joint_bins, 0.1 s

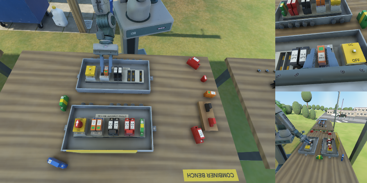R joints 81 34 39 139 -16 -32 160, 454 -294 67, 75 -25 -61, -31 -95 0, 27. Torso joints 506. Base. Camera 862 -293 606, -42 18 -89, 31 95 5

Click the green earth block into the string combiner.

137 125 138 129 132 133 125 62 127 128 128 128
